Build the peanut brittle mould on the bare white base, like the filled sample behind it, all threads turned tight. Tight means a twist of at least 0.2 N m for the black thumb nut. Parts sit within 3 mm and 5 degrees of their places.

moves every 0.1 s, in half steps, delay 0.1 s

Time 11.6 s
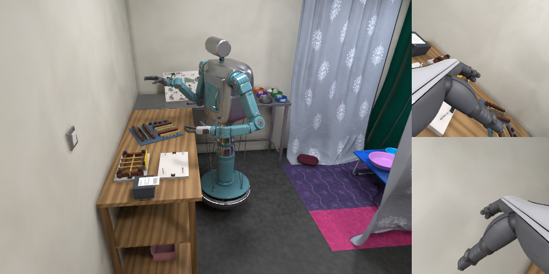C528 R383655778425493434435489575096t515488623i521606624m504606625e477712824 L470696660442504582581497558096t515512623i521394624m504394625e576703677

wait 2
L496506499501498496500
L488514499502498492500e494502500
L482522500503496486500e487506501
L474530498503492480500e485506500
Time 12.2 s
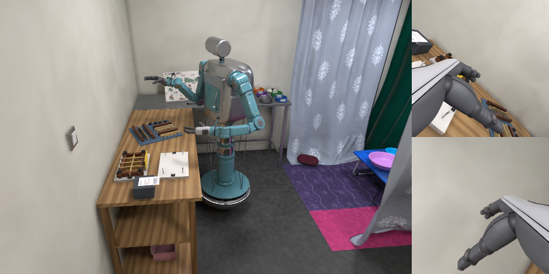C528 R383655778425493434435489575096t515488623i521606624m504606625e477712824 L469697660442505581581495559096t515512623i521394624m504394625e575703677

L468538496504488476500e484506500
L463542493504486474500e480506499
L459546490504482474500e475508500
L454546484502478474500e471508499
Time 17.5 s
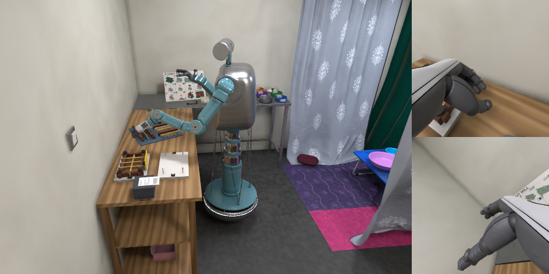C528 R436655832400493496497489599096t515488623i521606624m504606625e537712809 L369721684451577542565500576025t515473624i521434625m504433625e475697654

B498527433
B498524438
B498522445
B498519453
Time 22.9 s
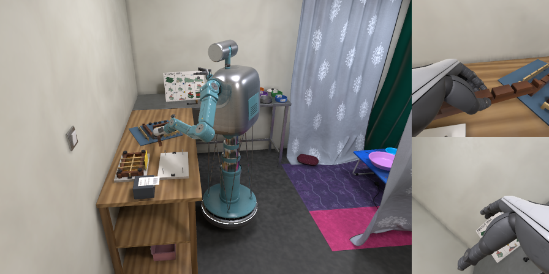C528 R474655843405493531531489594096t515488623i521606624m504606625e561712786 L411724675484577562597500525015t514469624i520440625m504439625e489679600

L570490417500508500500
L562492425500508500500e584436484
L551494436500506498500e593476507
L545494443500506498500e603508526
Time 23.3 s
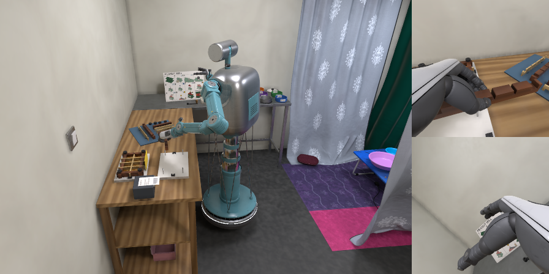C528 R474655843405493531531489594096t515488623i521606624m504606625e561712786 L424722659488577563598500519015t514469624i520440625m504439625e507662592

L547494444500506500500e601520540
L552494441500508500500e597520547
L554492439500508500500e589514549
L560490433500510500500e582510551
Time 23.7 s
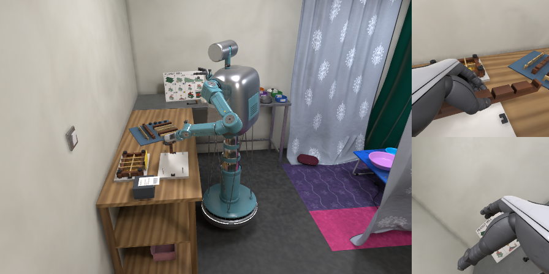C528 R474655843405493531531489594096t515488623i521606624m504606625e561712786 L434721647490577563599500515015t514469624i520440625m504439625e528665599

L566490424500510500500e574518560
L566488428500510500500e557530562
L557490438500510500500e540536555
L540494454500508500500e519530538
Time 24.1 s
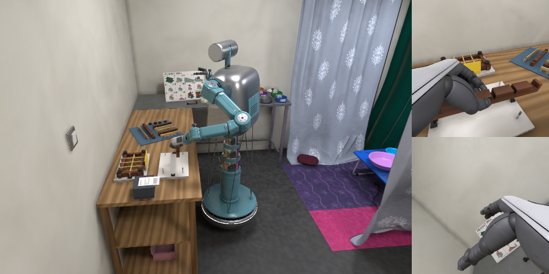C528 R474655843405493531531489594096t515488623i521606624m504606625e561712786 L447718632494577564600500509015t514469624i520440625m504439625e543669611

L526496469e508524525
L512498484e503514513
L505500495500502500500
hold
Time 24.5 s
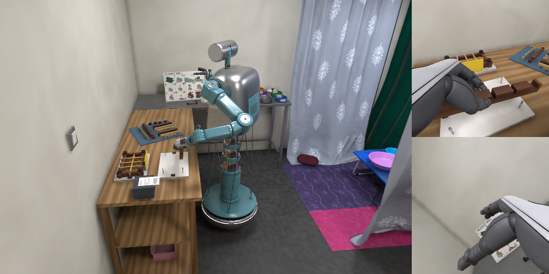C528 R474655843405493531531489594096t515488623i521606624m504606625e561712786 L452718626495577564600500507015t514469624i520440625m504439625e546674618

hold
hold
Lt505480494i500512496
hold
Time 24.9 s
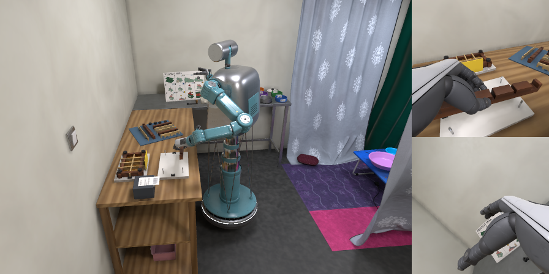C528 R474655843405493531531489594096t515488623i521606624m504606625e561712786 L453718626496577564600500506015t514469624i520440625m504439625e546674618

Lt506480494
Li500513495
Lt503481493
Lt501481493i500512496
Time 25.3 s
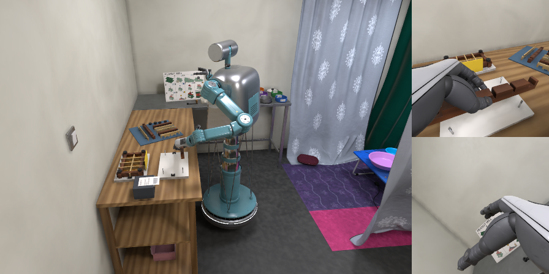C528 R474655843405493531531489594096t515488623i521606624m504606625e561712786 L453718626496577564600500506014t517469624i521439626m504439624e546674618

hold
hold
hold
L500510500502500500500
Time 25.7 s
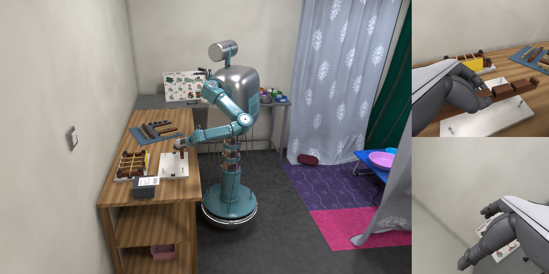C528 R474655843405493531531489594096t515488623i521606624m504606625e561712786 L453718626496577564600500506014t517468624i522439626m504439625e546674618

L500522500503500503500
L500538500505502505500
L500548500505504505500
L500550500505504505500
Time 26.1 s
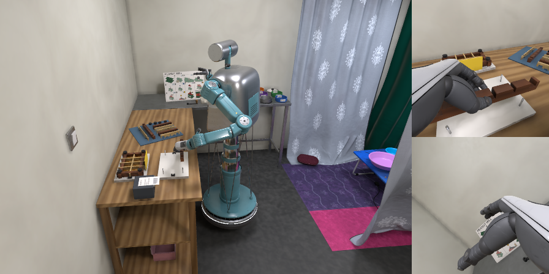C528 R474655843405493531531489594096t515488623i521606624m504606625e561712786 L452723627494575566600503505014t517468624i522439626m504439625e545677619

L500546500505502505500
L502536500505502505500
L500524500
L500512500
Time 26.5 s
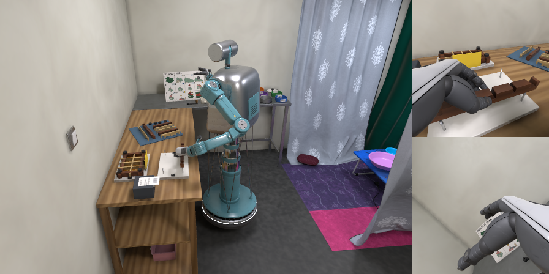C528 R474655843405493531531489594096t515488623i521606624m504606625e561712786 L453732627493572569600506504014t517468624i522439626m504439625e542683622

L500504500
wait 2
L500500498500498500500
L502500499
L502500500502498500500
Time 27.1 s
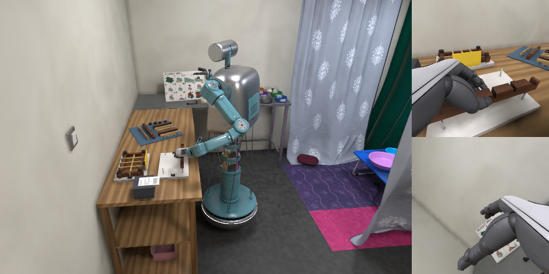C528 R474655843405493531531489594096t515488623i521606624m504606625e561712786 L452733627493572569600506504014t517468624i522439626m504439625e542684623

hold
hold
hold
L500500500500500498500
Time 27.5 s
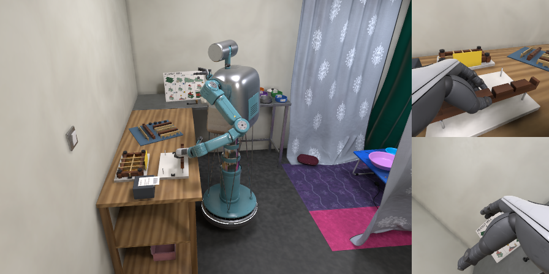C528 R474655843405493531531489594096t515488623i521606624m504606625e561712786 L453733627492572569600507505014t517468624i522439626m504439625e542684623

hold
L498502500
L500504500
L500508500
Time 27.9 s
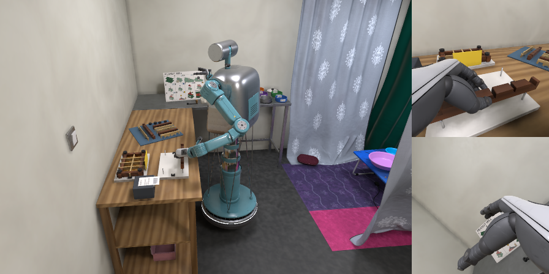C528 R474655843405493531531489594096t515488623i521606624m504606625e561712786 L453733627493572569600506505014t517468624i522439626m504439625e542684623

L500508500
L500508500
L500508500
L500506500
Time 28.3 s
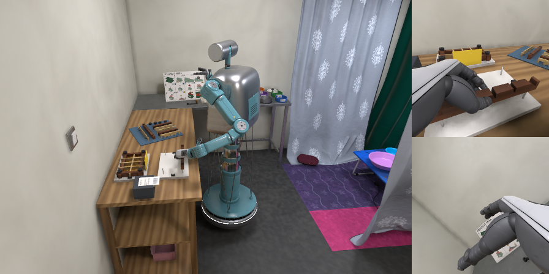C528 R474655843405493531531489594096t515488623i521606624m504606625e561712786 L453735627493572569600506505014t517468624i522439626m504439625e542685623

L500504500
hold
hold
hold
L500510500
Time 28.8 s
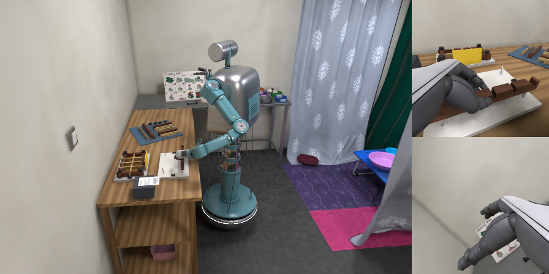C528 R474655843405493531531489594096t515488623i521606624m504606625e561712786 L453736627493572569600506505014t517468624i522439626m504439625e541685623

L500522500
L500532500
L500536500
L500530500
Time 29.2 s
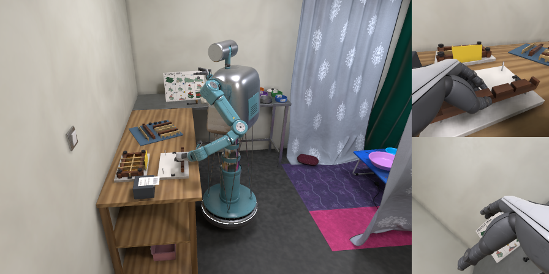C528 R474655843405493531531489594096t515488623i521606624m504606625e561712786 L453741627492572569600506505014t517468624i522439626m504439625e540687624

L500522500
hold
hold
L500500500
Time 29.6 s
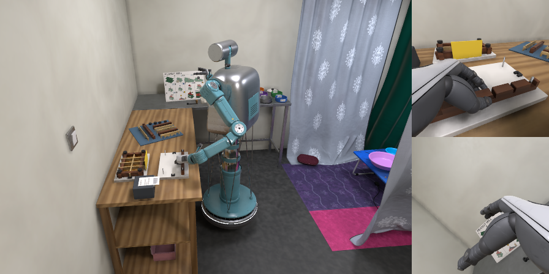C528 R474655843405493531531489594096t515488623i521606624m504606625e561712786 L453745627493572569600506505014t517468624i522439626m504439625e538689625

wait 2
Lt501490497i500506498m500503499
Lt499500500i500501500m500501500
Lt500501500i500499500m500499500
Lt500501500i500498500m500498500
Lt500501500i500498500m500497500
L500498500t500502500i500497500m500497500
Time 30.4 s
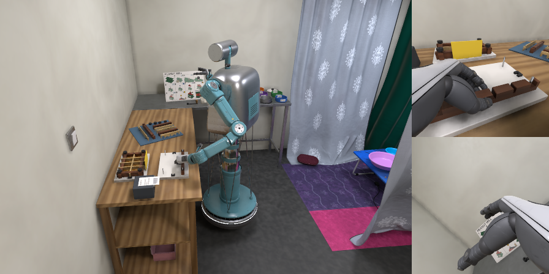C528 R474655843405493531531489594096t515488623i521606624m504606625e561712786 L453745627493572569600506505018t517471624i522437626m504438625e538689625

L500488500t500505500i500494500m500495500
L500476500t499505500i499495499
L500466500t499502500i499497499
L500460500
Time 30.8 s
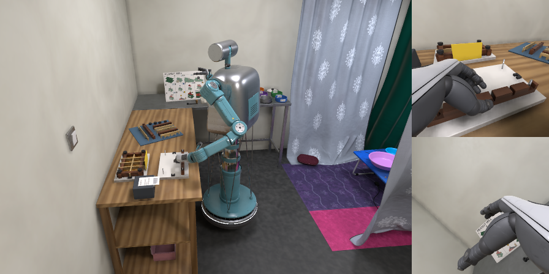C528 R474655843405493531531489594096t515488623i521606624m504606625e561712786 L453742627493572569600506505028t516475624i522432626m504432625e539688625

L500464500
L500474500
L500486502
hold
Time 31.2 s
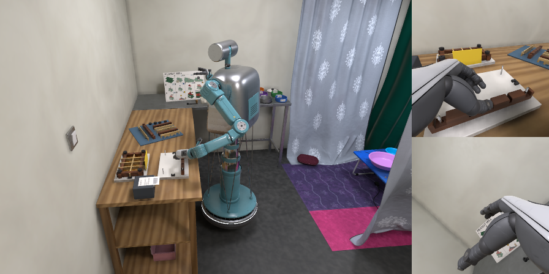C528 R474655843405493531531489594096t515488623i521606624m504606625e561712786 L453735627493572569600506505028t516475624i521431625m504432625e541685623

hold
hold
L491494512500498500500t499495500i500504500m500504500
L479488528500496500500
L463488550502494499500t500495500i500504500m500504500
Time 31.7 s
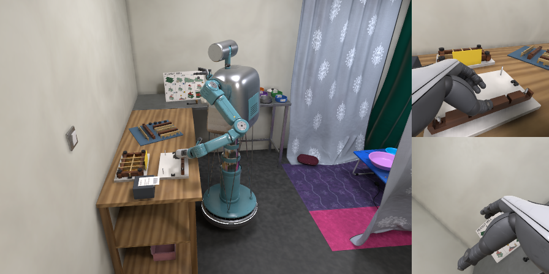C528 R474655843405493531531489594096t515488623i521606624m504606625e561712786 L452734628492572569600506505027t515474624i521432625m504432625e542685624

L450490568504492499500t500496500i500504500m500504500
L438492581504490499500t500499500i500501500m501500500
L433494588502488500500t501492498i500505499m500502500
L430498592502488500500t500499500i500501500m501500500e464524495
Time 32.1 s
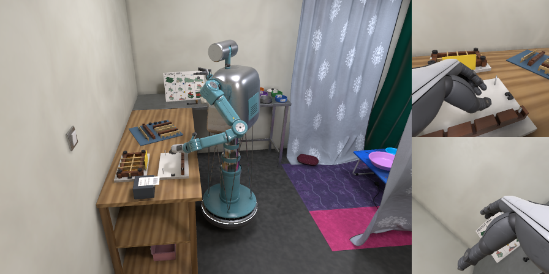C528 R474655843405493531531489594096t515488623i521606624m504606625e561712786 L442732641489570570599504511016t515468624i521437625m504437625e540688625

L430500592504488499500t501492498i500505499m500503499e454518478
L432500592504490499500t499503501i500500501m500501500e445524480
L432498592504488499500t500497499i500502499m500502499e440538501
L431498594504488501500t500491497i500506498m500503499e436550525
